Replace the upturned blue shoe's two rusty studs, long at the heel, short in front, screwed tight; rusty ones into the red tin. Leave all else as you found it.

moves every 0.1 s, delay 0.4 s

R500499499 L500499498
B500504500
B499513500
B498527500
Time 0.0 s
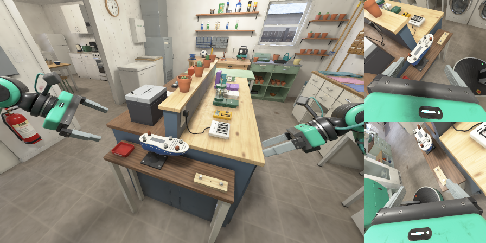C534 R567578324426565515551541575110e655592253 L435563340569564533516532407110e341567258

L495501499 B496539500
B496550500
B495557500
B495562500
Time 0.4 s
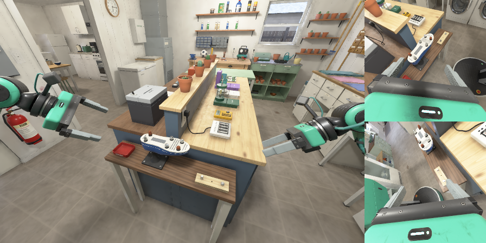C534 R567578325425565515551541575110e653592254 L434562340568565533515532407110e339567258

B495563500
B495561500
B495556500
B496548500
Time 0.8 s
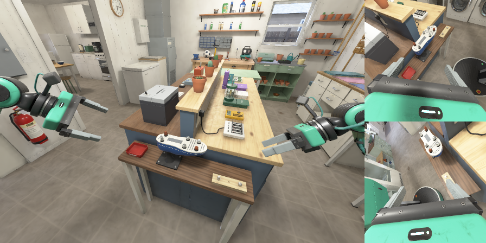C534 R567578324426565515551541575110e658592254 L434563340569564533516532406110e345567258

B497538500
B498526500
B499512500
hold
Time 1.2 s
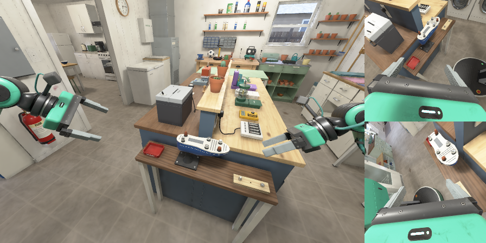C534 R567577325426565515552541575110e656592253 L435563340569564533516532407110e343567258

hold
R494502506499502498460
R483504514499505495460
R477506523501509489460
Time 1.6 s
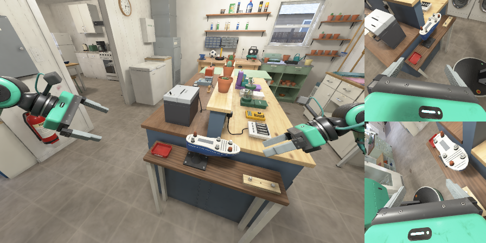C534 R568577324426565515552541575110e656592253 L435563340569564533516532406110e343568259

R475506527503514482460
R474505529507519478472
R473504529510522476500
R473504530512524478500
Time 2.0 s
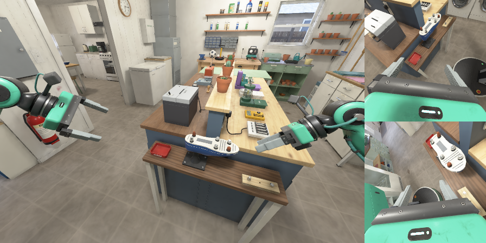C534 R563579329430569518557539572065e653593258 L435563340569564533516532407110e341567258

R471503533513526482500
R467504538509526492500
R463505542504526503500
R465507541493523508500
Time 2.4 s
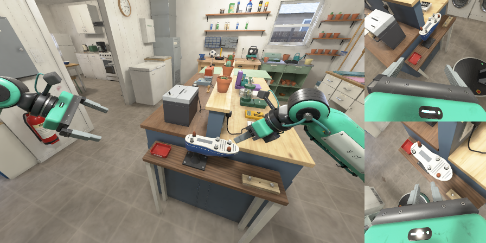C534 R551582344468583546586505551029e640585285 L435563340569564533516532407110e342567258

R468508536482519508500e455484534
R472508531476516506500e461464530
R476507528474515503500e463455526
R479509526474514500500e459458523
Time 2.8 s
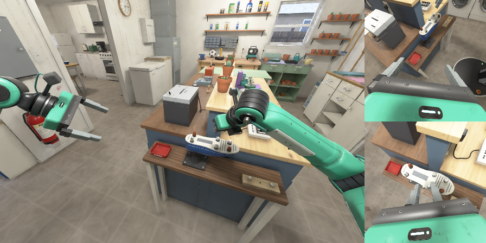C534 R536584361489583555599502516029e619584305 L435563340569564533516532407110e342567258

R480512524476513498500e456466520
R483516519481511498500e457478515
R488519514487509498500e466491510
R494518508492506499500
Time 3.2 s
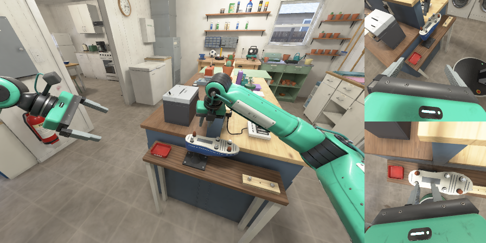C534 R524588374495597523599508491029e602567316 L435563340569564533516532407110e342567258

R498515503496504499500
R500510500
R501505499500501500500
hold
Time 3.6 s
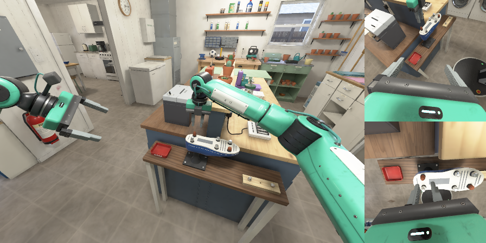C534 R519596381500600502597501477029e588562321 L435563340569564533516532407110e342567258

hold
hold
hold
hold
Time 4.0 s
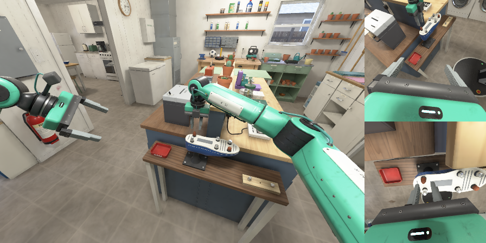C534 R518599381500600500597500475029e587563321 L435563340569564533516532407110e342567258

R501498498
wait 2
R501499498
hold
R501500499
R500505499
R499511500500499500500
R498515500500497500500
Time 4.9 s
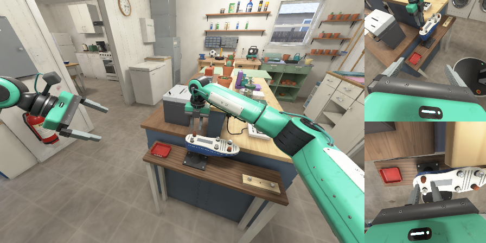C534 R518599381500600500597500475029e587563321 L435563340569564533516532407110e342567258

R497517501
R498516500
R500513499500499500500
R501508498
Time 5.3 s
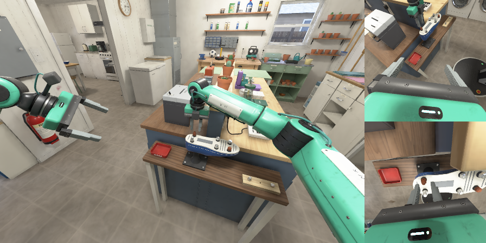C534 R518602381500600500597500476029e587564321 L435563340569564533516532407110e342567258

R501505498
hold
R501500499
R501498499500500500471
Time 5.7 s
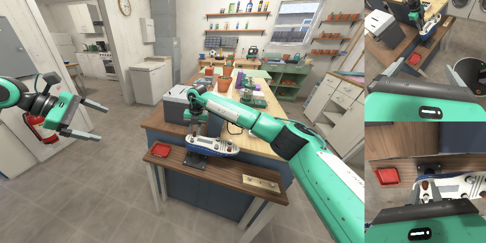C534 R517609382500600500598500479029e587568321 L435563340569564533516532407110e342567258

hold
R501499499
hold
hold
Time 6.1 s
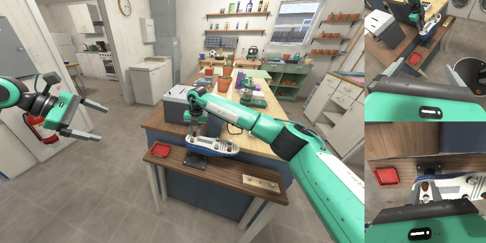C534 R517610382500600500598500478018e587568321 L435563340569564533516532407110e342567258

hold
R501499499501477500500
R501499499500455501500
R501499499500446500500
R501499499500446500500
R501499499500446500500
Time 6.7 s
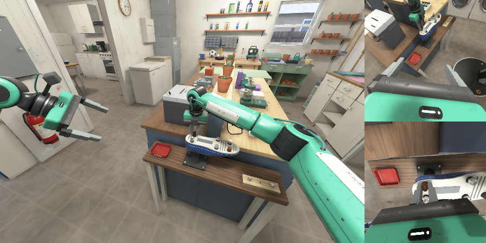C534 R517610382500600500598500481015e587568321 L435563340569564533516532407110e342567258

R501498499500446501500
R502498499500445501500
R502498499500446500500
R502498499500446500500
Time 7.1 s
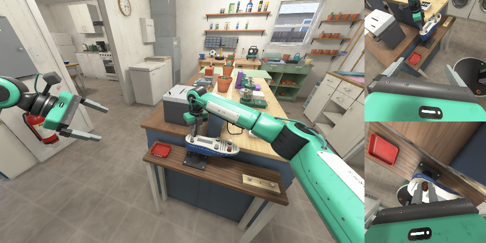C534 R517610382500600500583500557015e587567321 L435563340569564533516532407110e342567258

R502498499500446500500
R502498499500446500500
R502498499500445500500
R502498499500446500500
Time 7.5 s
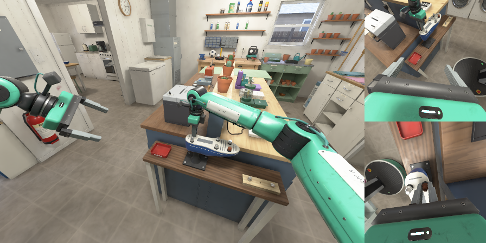C534 R517610382500600500516500599015e587565321 L435563340569564533516532407110e342567258

R502498499500446500500
R502498499500446500500
R502498499500446500500
R502498499500446500500
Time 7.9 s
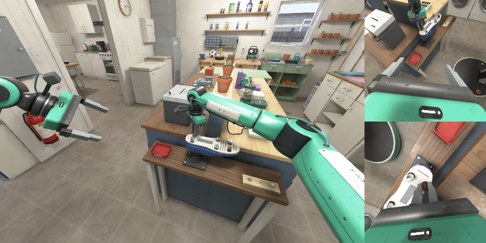C534 R517610382500600500439500580015e588564321 L435563340569564533516532407110e342567258

R502498499500446500500
R502498499500446500500
R502498499500449500510
R502498499500468500500
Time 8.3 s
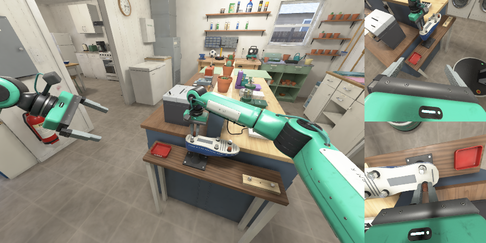C534 R517610382500600500402500522015e588564321 L435563340569564533516532407110e342567258

R501498499500488500500
hold
R500499499500504500500
R501499499500522500500
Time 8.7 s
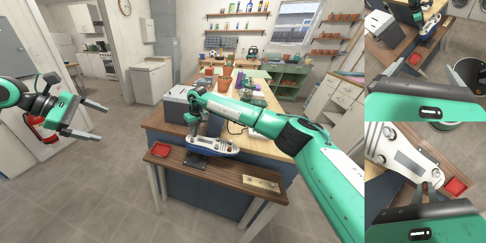C534 R517610382500600500419500441025e588563321 L435563340569564533516532407110e342567258

R501499499500542500500
R501499498500551500500
R501499498500552500500e498506500
R501499499500553500500
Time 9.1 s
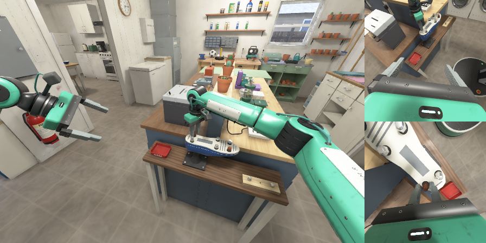C534 R517609382500600500418500442025e588563321 L435563340569564533516532407110e342567258

R500500499500553500500
R500499499500553500500
R501499499500553500500
R501499499500553500500
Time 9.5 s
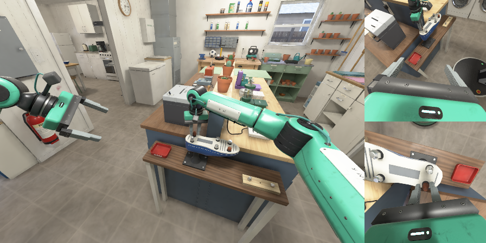C534 R517609382500600500401500513025e587564321 L435563340569564533516532407110e342567258

R501499498501553500500
R501499498501553500500
R501499499500553500500
R501500499500552500500
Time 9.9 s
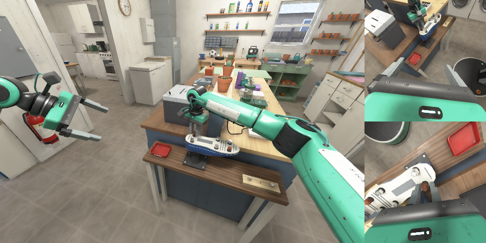C534 R517609382500600499439501579025e587565321 L435562340569564533516532407110e342567258

R501500499500552500500
R501499499500553500500
R501499499500550500500
R501499498501531500500
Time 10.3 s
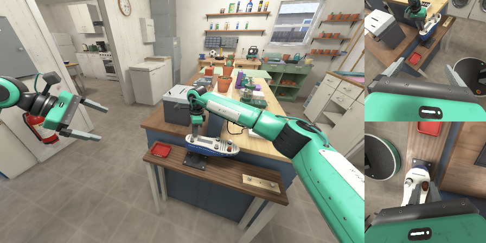C534 R517609382500600500504500600025e587565321 L435562340569564533516532407110e342567258

R501499498501511500500
hold
R501499499500500500475
hold
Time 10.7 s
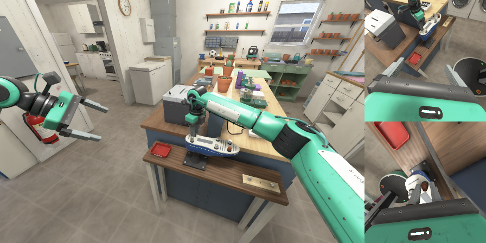C534 R517610382500600500576501565025e587566321 L435563340569564533516532407110e342567258

hold
hold
R501499499500496500500
R501499499500478500500
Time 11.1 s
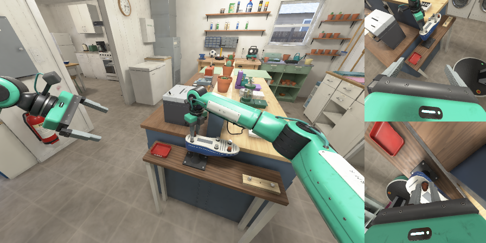C534 R517610382500600500579500562016e587566321 L435562340569564533516532407110e342567258

R501499499500459500500
R501498499500449500500
R501498499500447500500
R501498499500447500500
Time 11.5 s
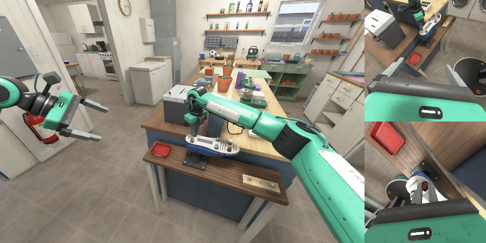C534 R517610382500600500574500567015e587566321 L435563340569564533516532407110e342567258

R501498499500447500500
R501498499500447500500
R501498499500448500500e496503501
R501498499500448500500
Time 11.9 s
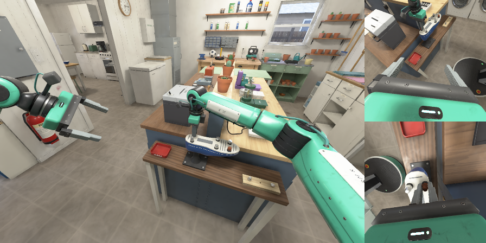C534 R517610382500600500510500600015e587565321 L435562340569564533516532407110e342567258

R501498499500447500500
R501498499499447500500
R501498499499447500500
R501498499500447500500
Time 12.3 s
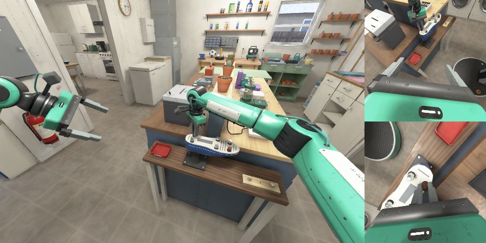C534 R517610382500600500437500578015e587565321 L435563340569564533516532406110e342567258

R502498499500447500500
R502498499500447500500
R502498499500451500500
R502498499500469500500
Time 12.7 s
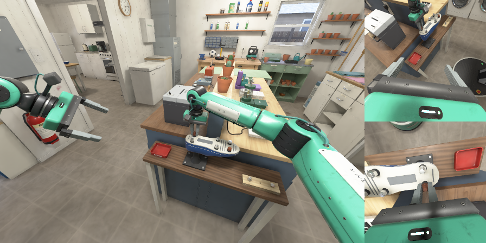C534 R517610382500600500400500510015e587564321 L435563340569564533516532406110e342567258

R502498499500488500500
hold
hold
R502498499500501500510
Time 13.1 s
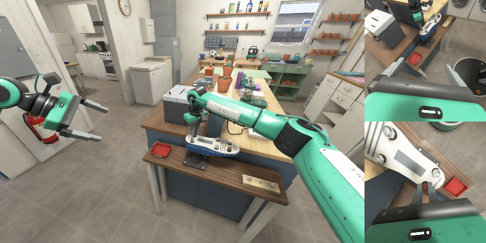C534 R517610382500600500416500446015e588564321 L435563340569564533516532407110e342567258

hold
hold
hold
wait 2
R500499498500504500500
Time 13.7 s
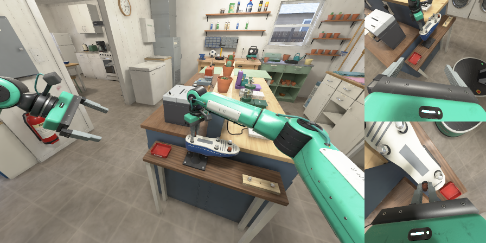C534 R517610382500600500422500437015e588564321 L435563340569564533516532407110e342567258

R500499499500522500500
R500499499500541500500
R501499499500551500500
R501499498500553500500
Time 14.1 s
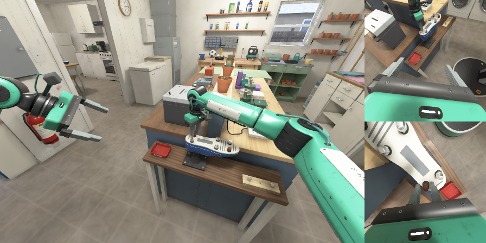C534 R517610382500600500421500438025e588564321 L435563340569564533516532407110e342567258

R501499498500553500500
R501500499500553500500
R501500499500553500500
R501499499500553500500
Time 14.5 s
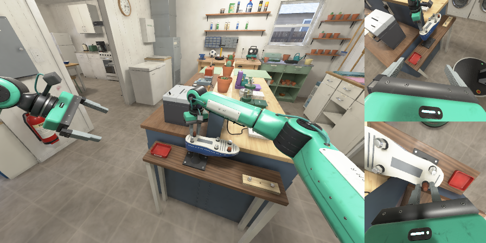C534 R517610382500600500400500493025e587564321 L435563340569564533516532407110e342567258

R501499498500553500500
R501499498500553500500
R501499499500552500500e498506500
R501499499501552500500
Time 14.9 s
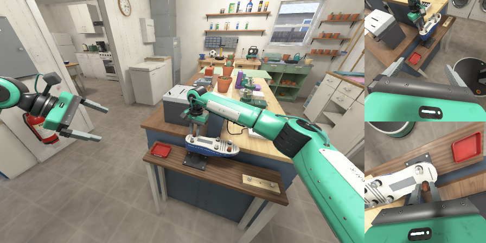C534 R517610382500600499425500566025e587564321 L435563340569564533516532407110e342567258

R501500499500553499500
R501499499500553500500
R500499498501552500500
R501499499501549500500
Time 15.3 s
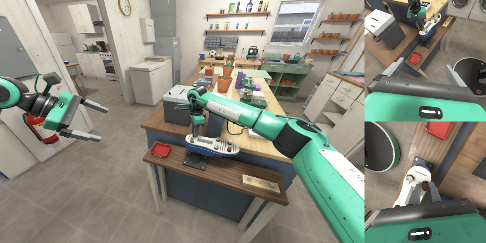C534 R517609382500600499484501599025e587565321 L435563340569564533516532407110e342567258

R501499499500531500500
R501499499500512500500
hold
R501499499500500500475
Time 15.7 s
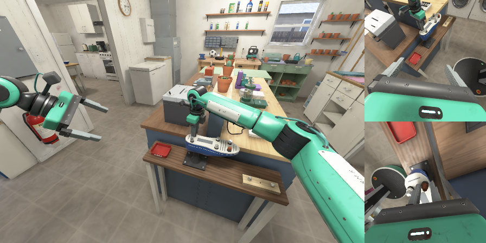C534 R517609382500600500565500576025e587566321 L435562340569564533516532407110e342567258

hold
hold
hold
hold
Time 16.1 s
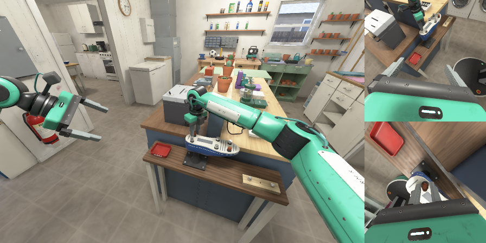C534 R517610382500600500579500562025e587566321 L435563340569564533516532407110e342567258

hold
hold
hold
R501499499500496500500
R501498499500478500500
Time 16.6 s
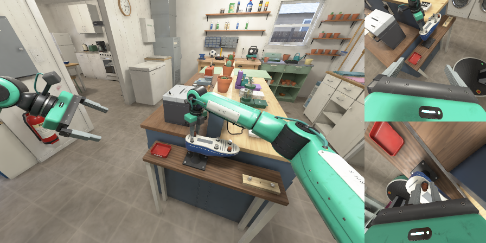C534 R517610382500600500578500562024e587566321 L435562340569564533516532407110e342567258

R501498499500459500500
R501498499500449500500
R501498499500447501500
R501498499500447501500
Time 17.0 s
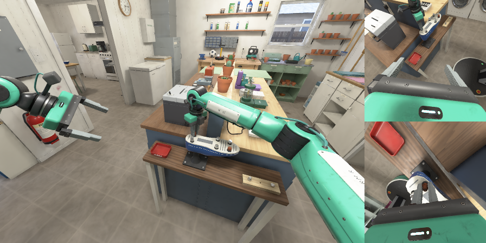C534 R517610382500600500575500567015e587566321 L435562340569564533516532407110e342567258

R502498499500448500500
R502498499500448500500
R502498499500447500500
R501498499500447500500
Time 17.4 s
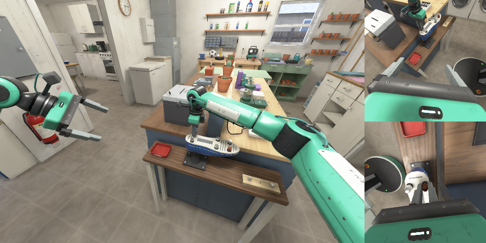C534 R517610382500600500510500600015e587565321 L435562340569564533516532407110e342567258

R501498499500447500500
R501498499500447500500
R502498499499447500500
R502498499499447500500
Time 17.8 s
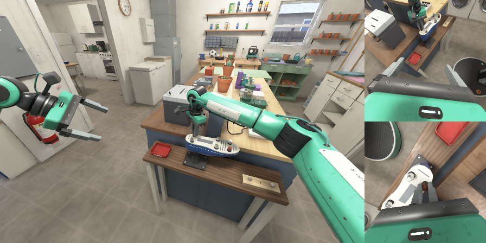C534 R517610382500600500437500577015e588564321 L435563340569564533516532407110e342567258

R502498499500447500500
R502497499500447500500
R502497499500451500510
R502497499500469500500
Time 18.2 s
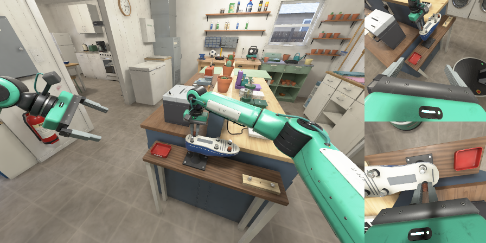C534 R517610382500600500400500510015e588563321 L435562340569564533516532407110e342567258

hold
hold
R500500499500504500500
R500500499500522500500
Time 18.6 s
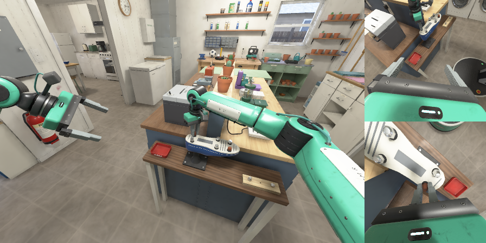C534 R517609382500600500416500446019e588563321 L435563340569564533516532406110e342567258

R500500498500541500500
R501499498500551500500
R501499499500553500500e496506501
R501499499500553500500
